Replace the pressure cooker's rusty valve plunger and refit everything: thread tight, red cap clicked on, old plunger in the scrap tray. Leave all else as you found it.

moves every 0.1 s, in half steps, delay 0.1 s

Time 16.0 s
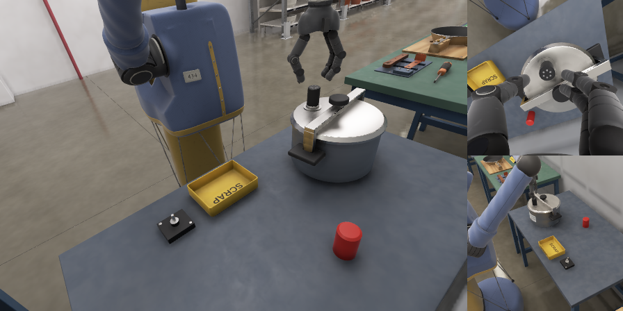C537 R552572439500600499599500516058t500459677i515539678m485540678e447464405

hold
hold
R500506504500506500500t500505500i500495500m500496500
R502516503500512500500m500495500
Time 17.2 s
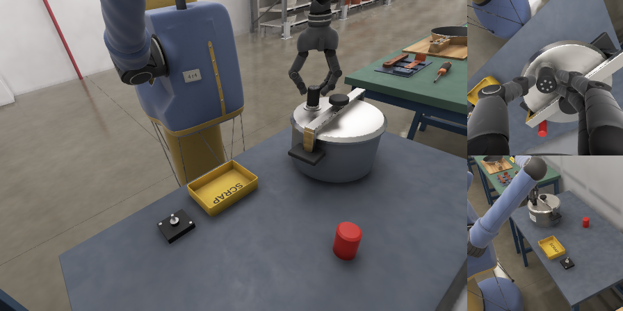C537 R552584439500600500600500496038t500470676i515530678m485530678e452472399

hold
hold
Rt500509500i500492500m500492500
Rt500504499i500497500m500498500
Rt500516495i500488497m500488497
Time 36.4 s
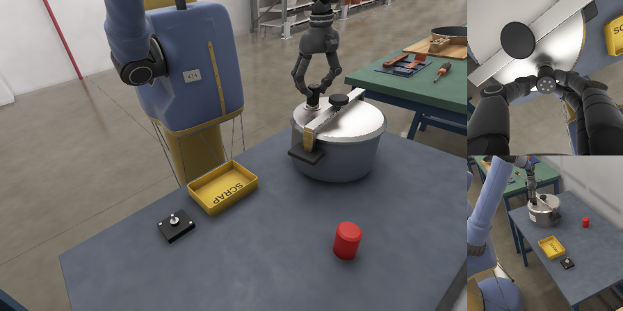C537 R553584439499600500403499477025t500475675i515523677m485524677e449448430

R498496504499396498500
R498496504502394499500e503480547
R499496503502394499500
R499496503500394500500
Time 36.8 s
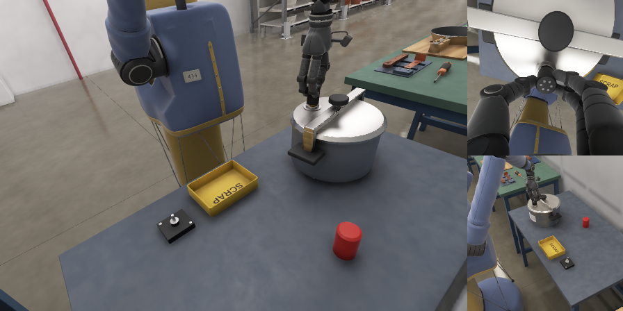C537 R553584439500600500446500416026t500475675i515523677m485524677e449443441

R499496503500412500500e503496517
R499496503500434500500e497506480
R500496500502464499500
R500496500500486500500
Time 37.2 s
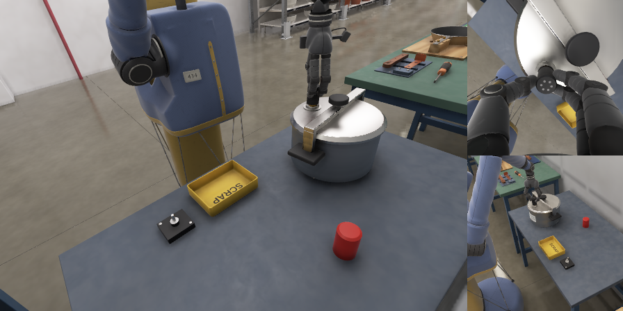C537 R553584439500600499501499400026t500475675i515523677m485524677e449442445

R501496502500498500500
hold
hold
hold
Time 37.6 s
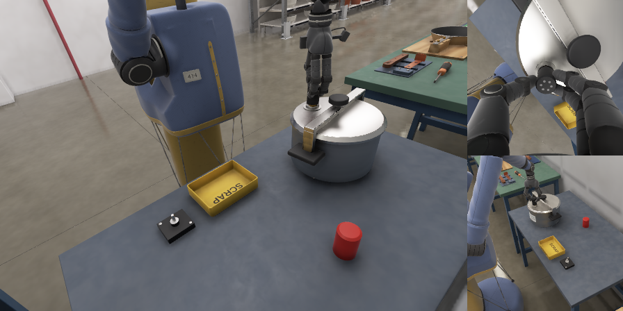C537 R553584439500600500504500400026t500475675i515523677m485524677e449442444

Rt500521492i500484495m500483494e500508481
Rt500504499i500497499m500497499e498510471
R500496500500502500500t500499500i500501500m500501500e497512469
R501496502500506500500t500498500i500502500m500502500e498512471
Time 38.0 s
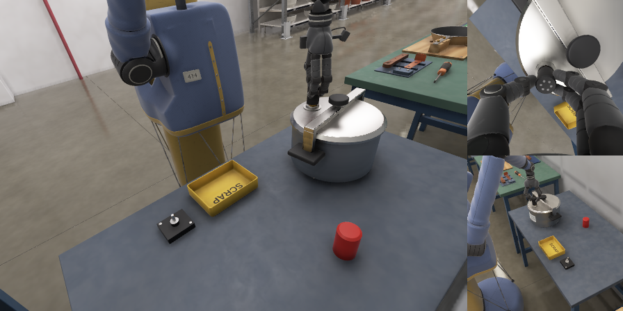C537 R553584439500600500504500400028t500473676i515523677m485524678e449443442

R499496503500518500500t500498499i500503500m500503500e498518459
R499498503500534500500e500524446
R501500502500562500500i500502500
R502500503498590501500
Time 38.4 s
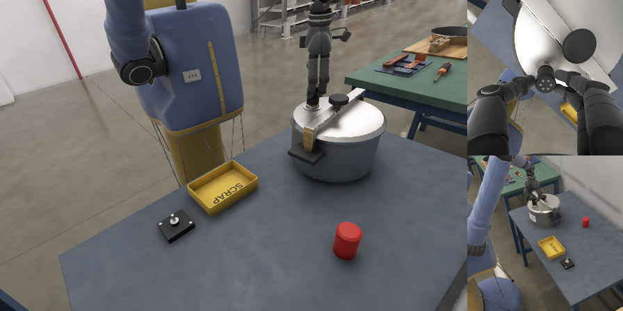C537 R553583439500600500485500401034t500470675i515526677m485527678e448446433

R502498503498604501500
R502498503498604501500m500502500
R501498502500606500500t500500501i500501500
R501500502500604500500t500499501i500502500m500502500e506530456
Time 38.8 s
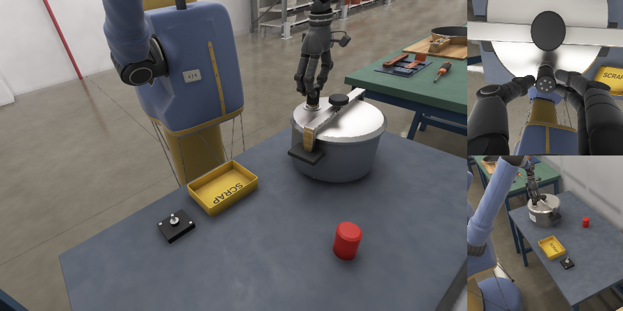C537 R553583439500600500421500438035t500470675i515527677m485528678e448452423

R501500502500602500500i500503501
R502498503498602501500t500498501m500501500
R501498502498600501500e508528467
R501498502500600500500
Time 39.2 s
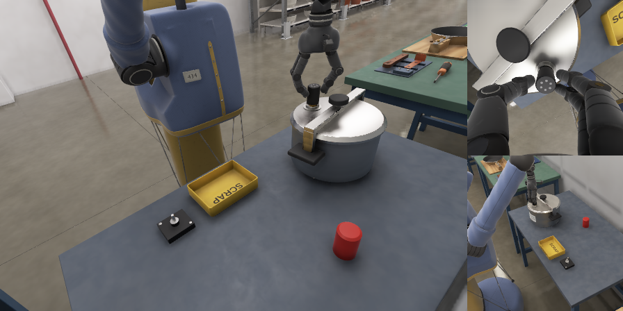C537 R553583439500600500400500509038t500469676i515530678m485530678e449458414

R499498503500602500500e508530467
R499498503500602500500
R501500502498600501500
R499500503498600501500e509528473
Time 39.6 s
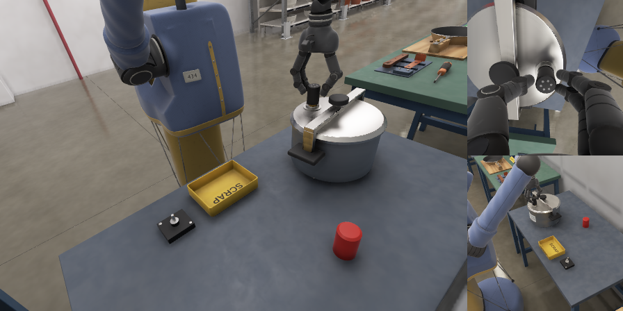C537 R553583438501600500433501575039t500468677i515530678m485530678e449464407

R499498503500600500500e506522480
R499498503500596500500e504514488
R499498503500592500500
R500498504500590500500e507522481
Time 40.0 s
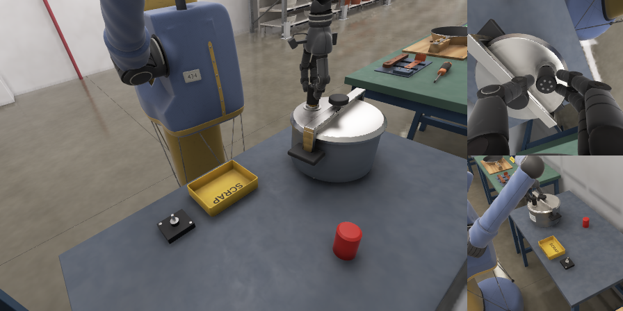C537 R553583438500600500499500600039t500468677i515530678m485530678e450468402

R499500503501596502500
R499500503501600502500e511528477
R499498503498600501500
R500498504498600501500
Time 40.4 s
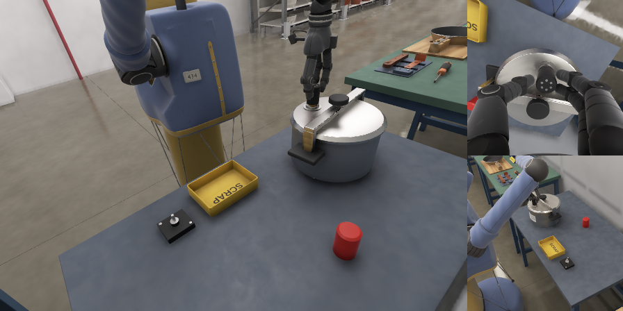C537 R552583438500600500565500576039t500468677i515530678m485530678e452473398

R500498504500600500500e509528480
R500500504500598500500
R500498504498584501500e501500502
R500498504500564500500e495472522
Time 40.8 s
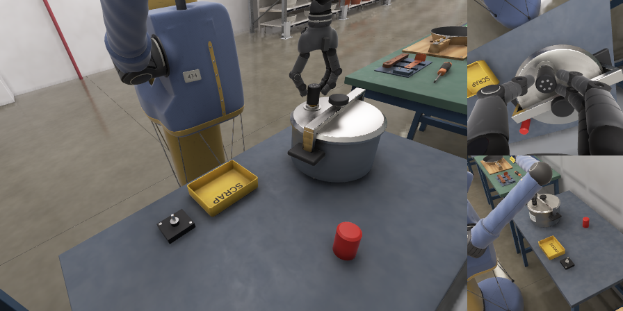C537 R552583438500600500599500514039t500468677i515530678m485530678e453479393

R500496504500538500500
Re495490508
R501500502
hold
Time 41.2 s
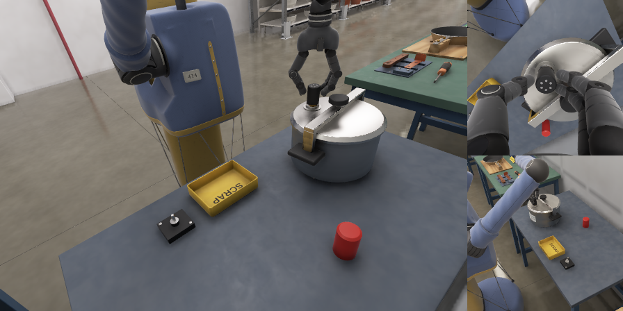C537 R552583439500600500600500491039t500468677i515530678m485530678e452475397

Rt500502500i500498500m500498500
Rt500510500i500490500m500490500
Rt500507498i500495499m500495499
Rt500519494i500486496m500486496
Rt500530486i500478491m500478491
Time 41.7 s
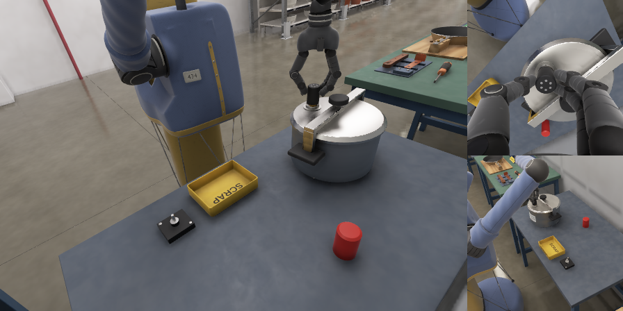C537 R552583439500600500600500491030t500473677i515525678m485525678e452474397

Rt500535483i500473489m500474489
Rt500536482i500472489m500473489
R501494502499488498500
R501492502499470498500t500535483
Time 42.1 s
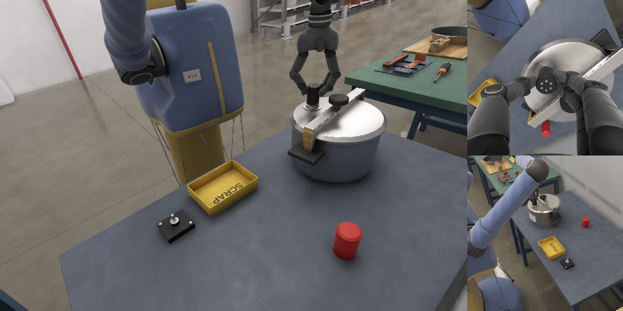C537 R552584439500600500600500491026t500475675i515523677m485524677e452475397

R503490501500442500500
R503490501498416501500e498474523
R503492501500400500500e495468529
R503492501500398500500e492468529
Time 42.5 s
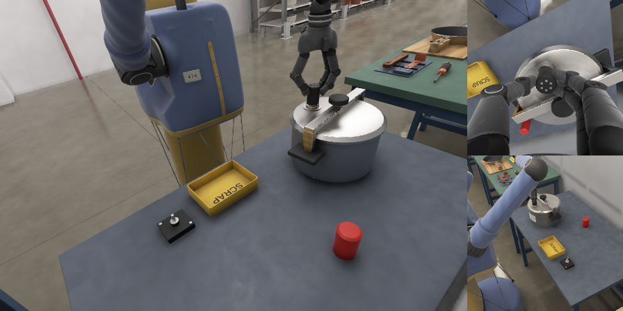C537 R552583439500600500595500530026t500475676i515523677m485523677e451472399

R503492501500396500500e493472528
R504492502500398500500e495472529
R504492502500398500500e493472530
R504492502499398498500e493472530
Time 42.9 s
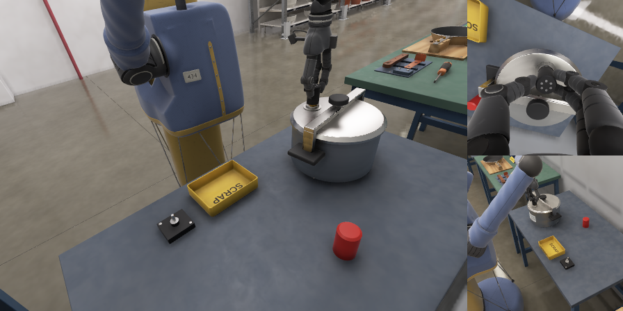C537 R552583438500600500550500587026t500475676i515523677m485524677e450465405

R502492503499398498500e494472532
R502492503500398500500e497470533
R502492503500398500500e498472534
R502492503500398500500e496472535
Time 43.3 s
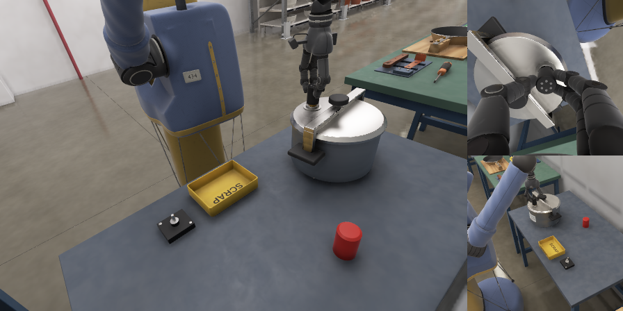C537 R553583438500600500477500597026t500475676i515523677m485524677e449459412

R502492503500396500500e495474538
R501492506500394500500e496472540
R500492504500394500500e497472542
R500492504502394499500e497474542
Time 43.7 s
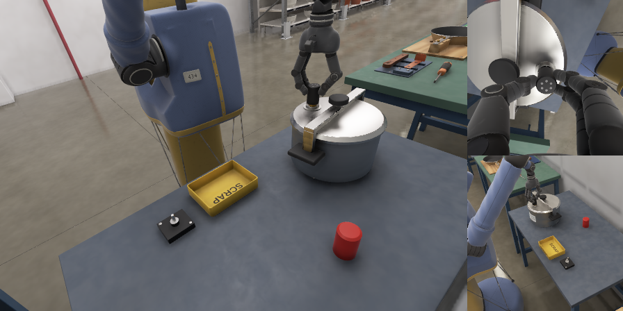C537 R553583438500600500416500554026t500475676i515523677m485524677e448453421

R500492504502394499500e496474543
R499492506500394500500
R499492506500396500500
R498492504500394500500
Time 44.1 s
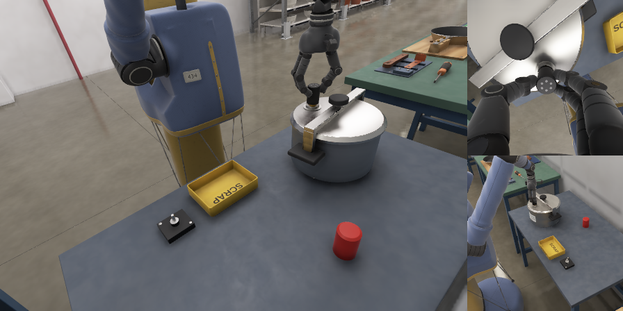C537 R553583439500600500402500480026t500475676i515523677m485524677e448448431

R498492504502394499500e501478547
R498492504500394500500e502478553
R497492502500394500500e503482550
R498492501500402500500e501486537
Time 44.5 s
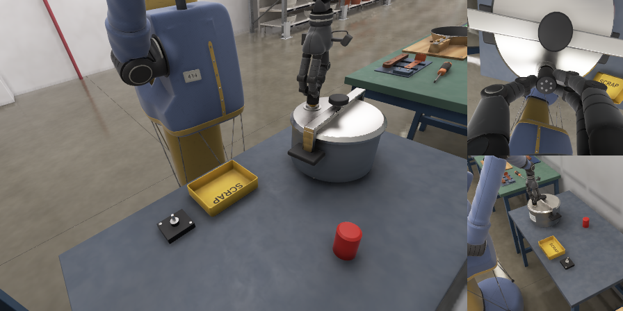C537 R553583439500600500445499417026t500475676i515523677m485524677e449443441

R498492501502422499500e499498503
R498496501500446500500e498508473
R500500500500472500500
hold
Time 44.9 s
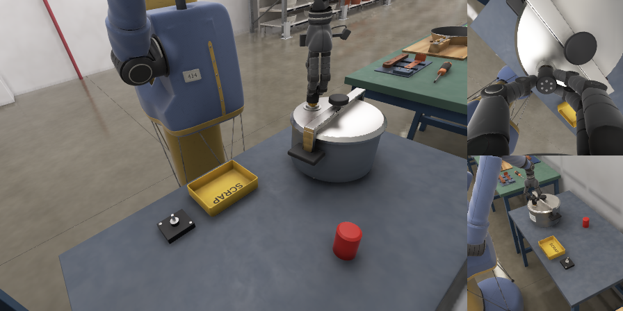C537 R553582439500600500496500400025t500475675i515523677m485524677e448442444

R499498503t500531486i500475490m500475491
Rt500532485i500474489m500474490
Rt500527488i500478491m500478492
Rt500524490i500481493m500481493
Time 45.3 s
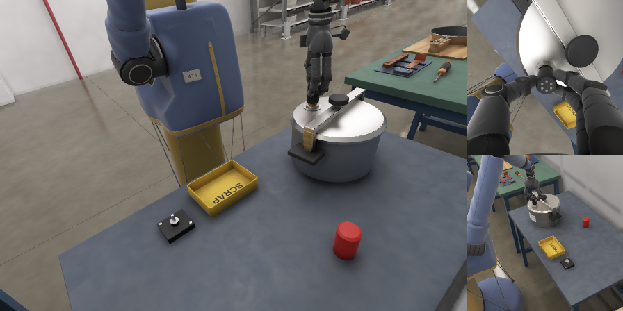C537 R553583439500600500504500400026t500475675i515523677m485524677e448442443

R500492504e500504493
R500480504e494504487
R501470502e490504480
R501462502e486506473
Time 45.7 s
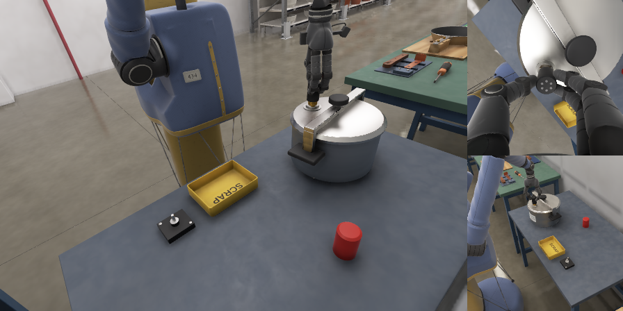C537 R553580439500600500504500400026t500475676i515524677m485524677e447442441

R499460503e486508469
R500460504e487510468
R499460503500502500500e487510468
R494466501500506500500e486506478
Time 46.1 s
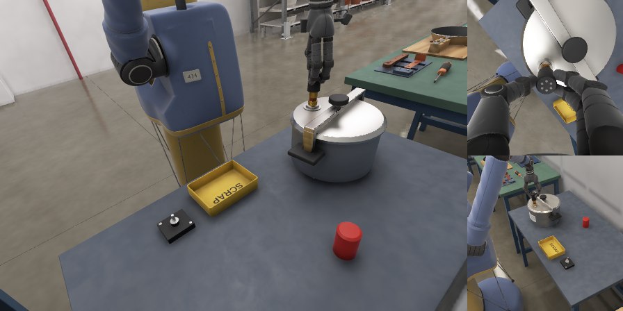C537 R552572439501600500504500400026t500475676i515524677m485524677e443443435

R473480498498518497500e468500475
R452498494495532491500e445500464
R432518493496548482500t500525490i500480493m500480493e415506442
R420532488495564473500t500529487i500477491m500477491e396514430
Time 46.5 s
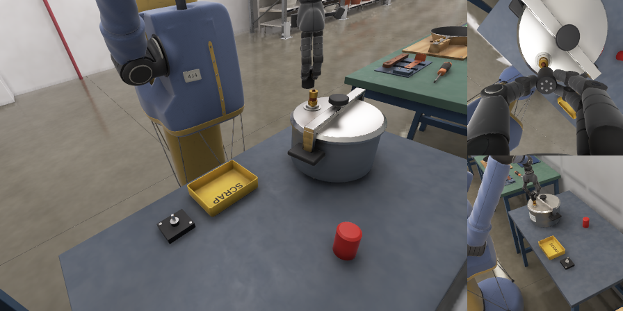C537 R546570438505600497486498401026t500475676i515524677m485524677e435443429

R418540489498574466500t500533484i500473489m500474489e396520430
R424546491502580466500t500534483i500472488m500472488e406524436
R430550494510586470500e428526444
R435554493518588480500e451528450
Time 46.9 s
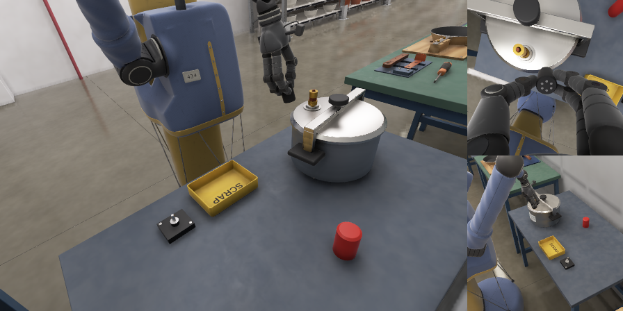C537 R529579434526596489436508423025t500475675i515523677m485524677e414447415

R441560492524590485500e469530453
R445564491526590489500e483534454
R451566493526590493500e499534456
R456572494529592501500e519534458
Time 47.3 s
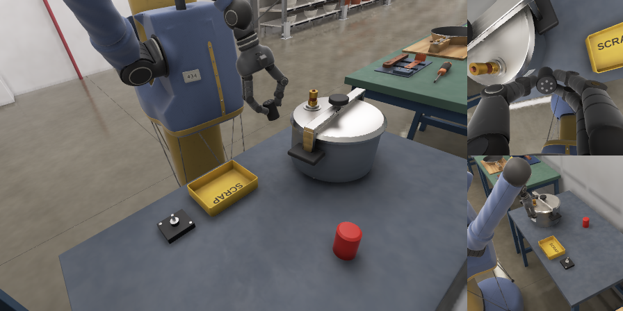C537 R517592432529595487405526481025t500476675i515523677m485524677e406453406

R465578496529590513500e544536461
R475586497528588523500e569544460
R482592497526584526500e581552457
R486592497518572526500e584556458
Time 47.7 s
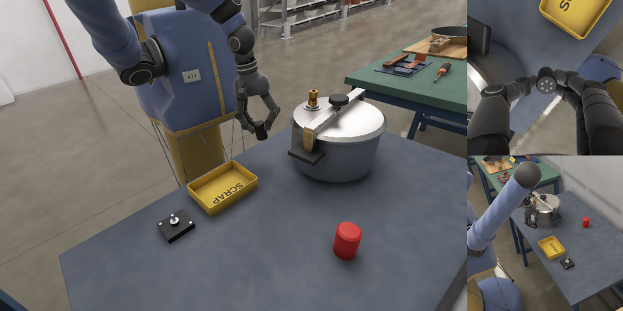C537 R509610431512599494413514548025t500476675i515523677m485524677e415461397

R492584498512556519500e575556461
R497566502504532510500e552546470
R498544504500514504500e532532480
R500526504t500532485i500473489m500473489e518520487
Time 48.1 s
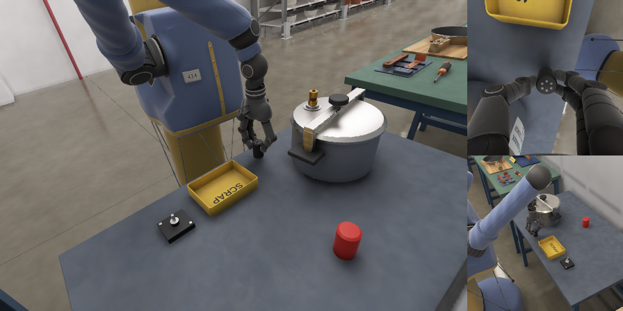C537 R507627430500600500434500575025t500476675i515523677m485524677e430472390

R502512503t500527489i500477491m500477492e508510490
R501504502t500523491i500480493m500480493e501506494
Re495502496
hold
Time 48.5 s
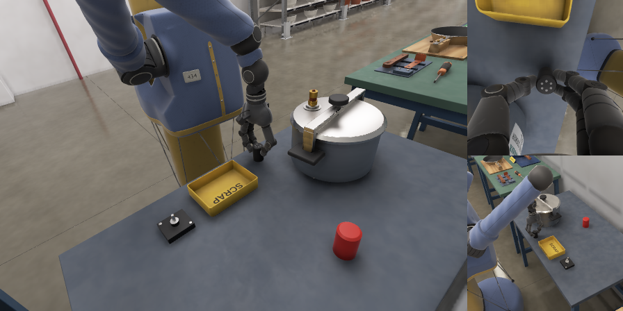C537 R507630430499600500435500576026t500475676i515523677m485524677e433475389

Rt500524490
Rt500514495i500489496m500489496
Rt500501500i500499500m500499500
Rt500499500i500501500m500501500
Rt500498500i500502500m500502500
Rt500497500i500503500m500503500
Rt500496500i500505500m500505500
Rt500495500i500506500m500505500
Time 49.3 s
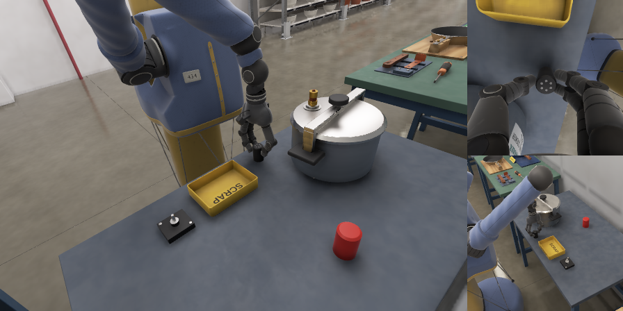C537 R507630430500600500434500576032t500472676i515526678m485527678e433475389

Rt500497500i500504500
hold
hold
hold
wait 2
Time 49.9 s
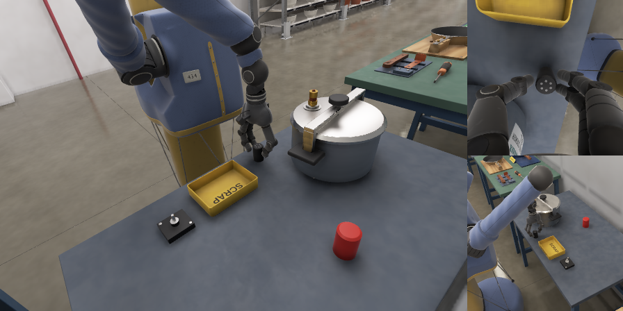C537 R507630430500600500434500576041t500467676i515531678m485531678e433475389

R501496502
R501490502
R499480503
R500464504499502498500
R502442503499504498500e463470516
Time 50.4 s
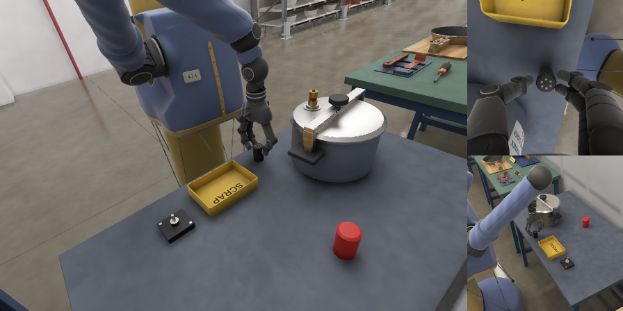C537 R507627430500600500435500576041t500467676i515531678m485531678e432474389

R507422503499512494500e445458522
R513406506495526484500e427454526
R523398507491538475500e420458526
R534400510493546469500e427464526
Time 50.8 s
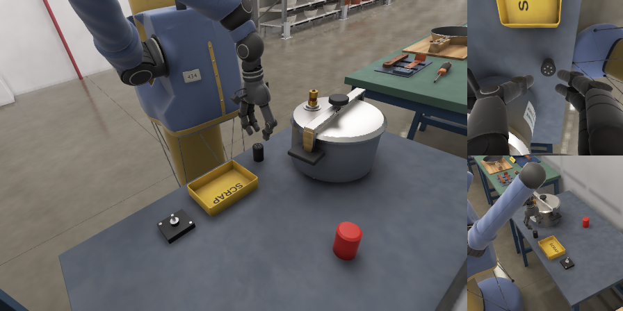C537 R509610430508600496446508584041t500467676i515531678m485531678e421465394

R545408512497552472500e451468528
R557412512504556479500e478472530
R569414514510558489500e506476529
R577422514515558498500e533482527
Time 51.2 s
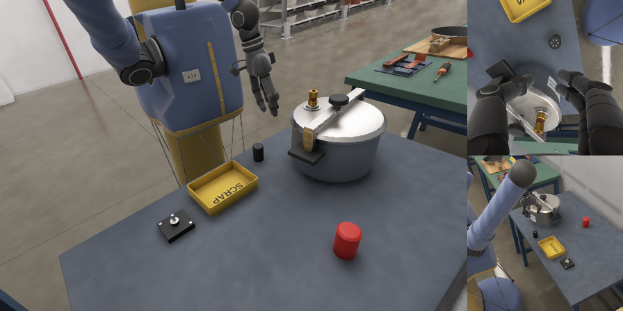C537 R520590432523597489484515598041t500467676i515531678m485531678e411457401

R585430516518558506500e560486529
R592442516518556517500e593492532
R594456515517548525500e615502535
R594472515515540524500e619510533
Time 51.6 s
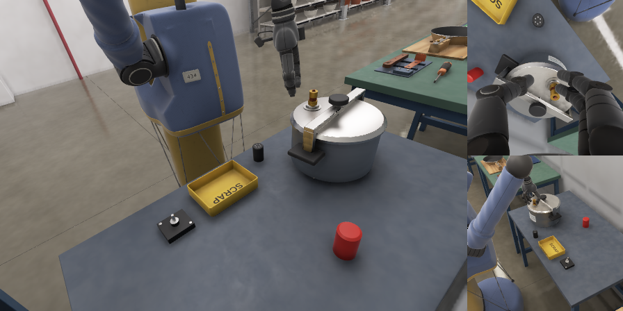C537 R538577435512599494525503597041t500467676i515531678m485531678e423453409

R577486514509528518500e598514526
R551496511504516510500e564512517
R526500508501508502500e532508506
hold
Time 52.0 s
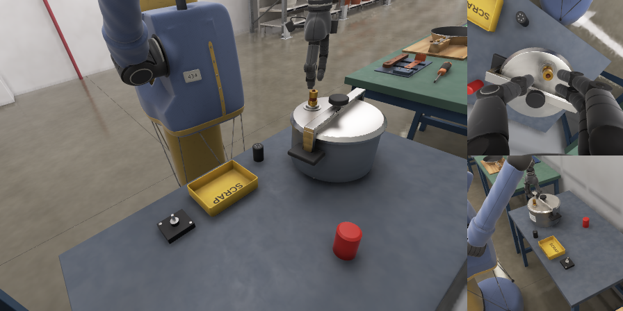C537 R552574438500600500542500591041t500467676i515531678m485531678e444455415

hold
R501500502
hold
hold
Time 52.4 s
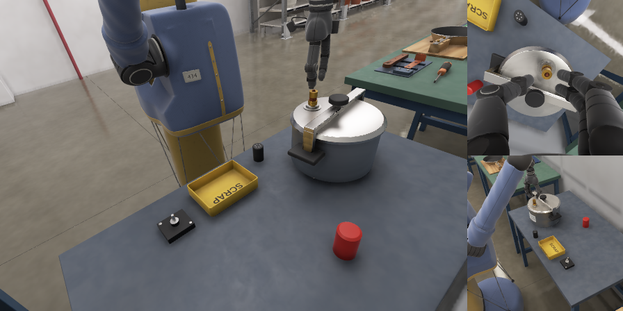C537 R552575438500600500543500590041t500467676i515531678m485531678e445456415

R499510503t500502500i500497500m500498500
R498522504t500504500i500495500m500496500
R499534503
R500538504t500500501i500501500m500500501
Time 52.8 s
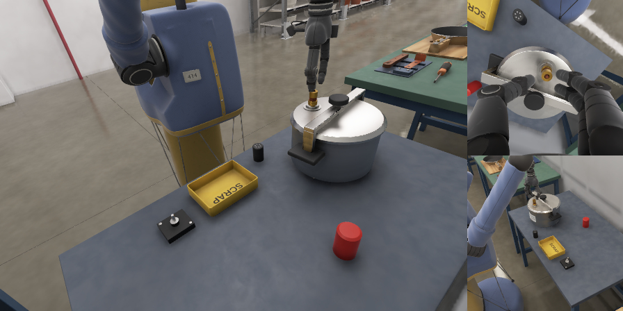C537 R552578438500600500542500591036t500470676i515528678m485529678e446457414

R500534504t500508498i500494499m500494499
R499522503t500502500i500499500m500498500
R499508503t500509497i500493498m500493498
Rt500498501i500501501m500500501
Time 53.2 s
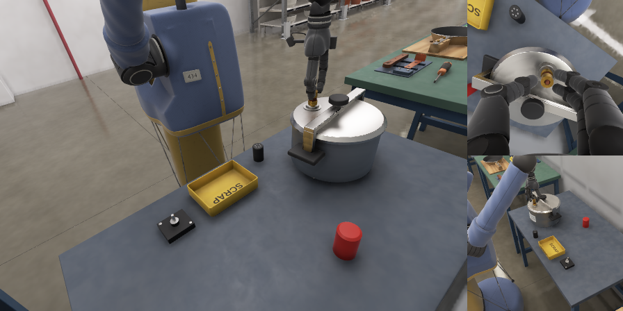C537 R552584438500600500543500590028t500475676i515525678m485526677e448460411

Ri500501501m500501501
hold
Rt500502501i500496500m500496500
Rt500504500i500495500m500495500
Rt500505500i500495500m500495500
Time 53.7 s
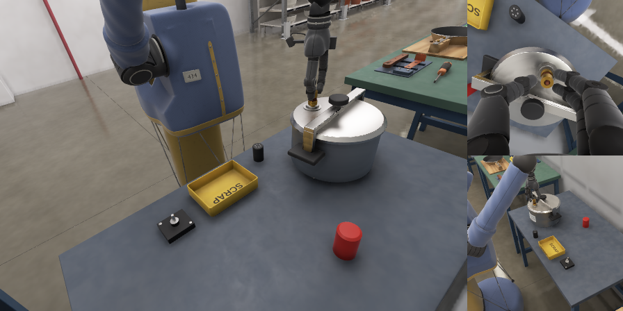C537 R552584438500600500543500591029t500474676i515525678m485525678e448460411

Rt500505500i500495500m500495500
Rt500505500i500495500m500495500
Rt500505500i500495500m500495500
R499500503t500502500i500495500m500500499
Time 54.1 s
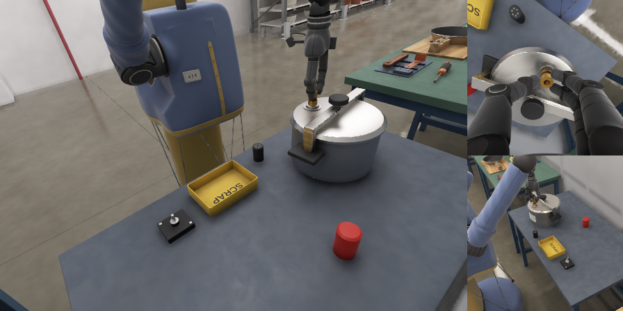C537 R552584438500600500543500591016t500480677i515519678m485519678e448460411

Rt500507498i500495498m500494498
Rt500514493i500489495m500488495
Rt500515493i500489495m500486495
R502496503t500513494i500491496m500488496
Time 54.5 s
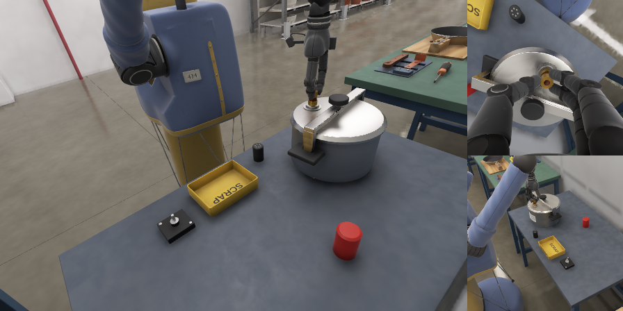C537 R552585438500600500543500591011t500483676i515515678m485518678e448460410

R502488503t500513495i500491497m500486496
R501480502m500486495
R499474503e494488513
R499470503
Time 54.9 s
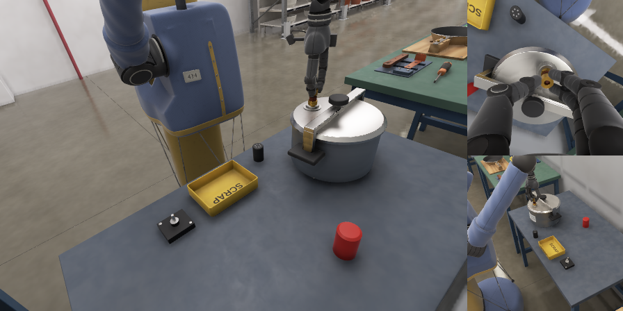C537 R552582438500600500542500591011t500483676i515515677m485518678e448460411

R499468503t500515494i500489496m500485494
R499468498t500517492i500488495m500483493
R490468483499502498500t500519491i500486494m500482492
R476472465495504496500m500482493
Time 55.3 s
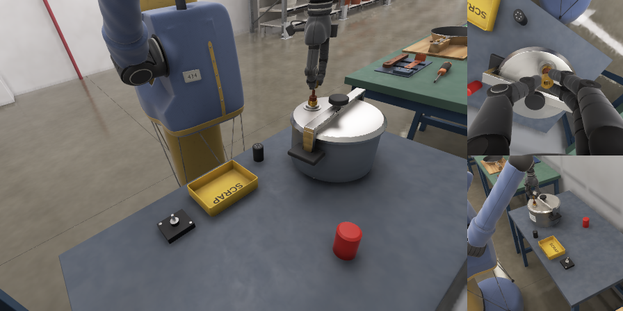C537 R551576437501600500543500590010t500483676i515515677m485518678e445457414

R460478443490504487500e426488480
R447486425486506478500i500487495e399492466
R439496416482508471500e380502454
R438506414480510468500e378512451
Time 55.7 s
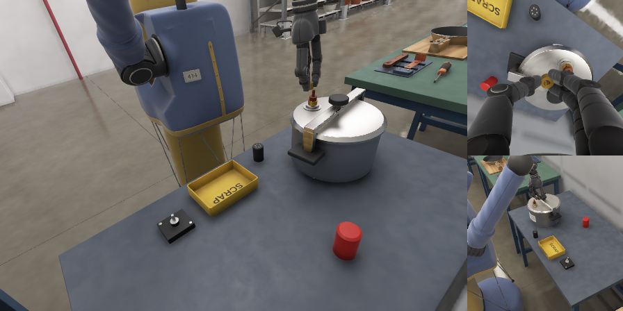C537 R543572423512599492546501589010t500483675i515514677m485518678e430454410

R440518415483512468500e384524449
R443524415485512472500e391532449
R443534415491512482500e410540450
R446540420498512489500e427544451
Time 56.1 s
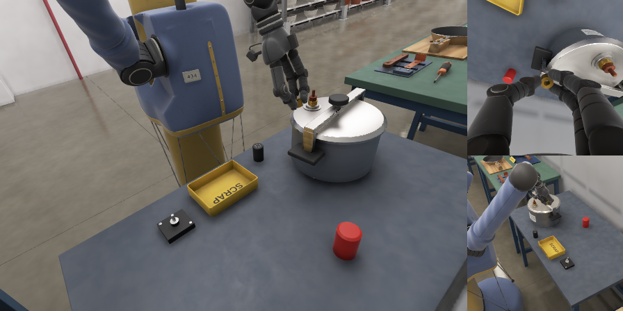C537 R530576404532592479554500584010t500483675i515514677m485518678e405458399

R449552421501512494500t500517493i500489496m500483494e441548450
R451560424503512498500t500518492i500488495m500482493e451552450
R456568433507512503500t500516494i500490496m500484494e469552453
R462574439510512508500t500518492i500488495m500482492e490550457
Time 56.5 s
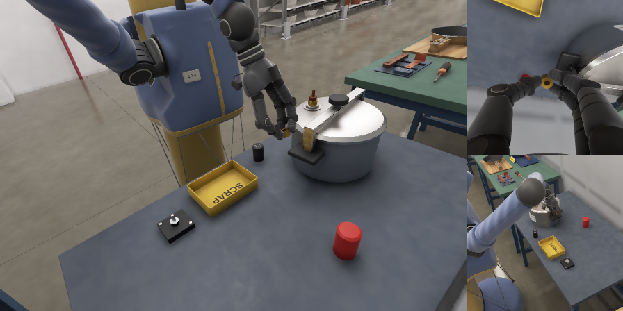C537 R519589386534592479561496579010t500483676i515514677m485518678e392468389

R469582446513512518500t500519492i500487495m500481492e520546460
R473588453518512526500e548542463
R482596464522512531500e574544464
R487600471522510531500e587548465
